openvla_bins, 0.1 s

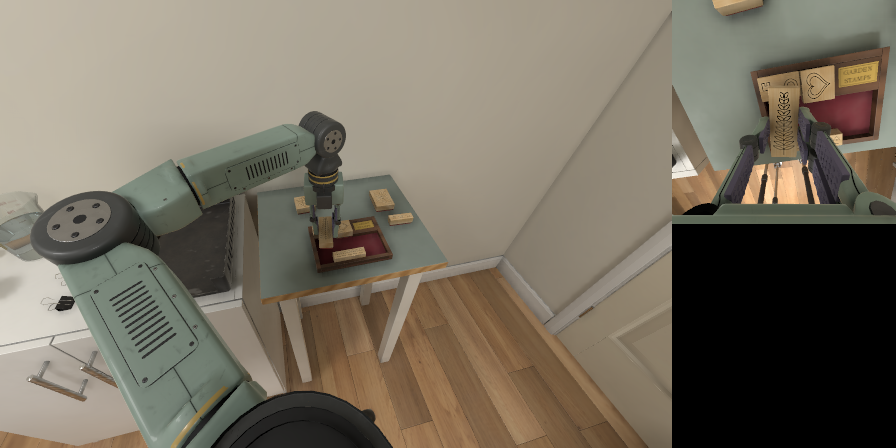R -27 7 669, 0 71 70, 100 -4 4, 33. Camera 551, 0 -72 -70

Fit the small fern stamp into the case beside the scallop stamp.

127 132 124 129 120 121 53
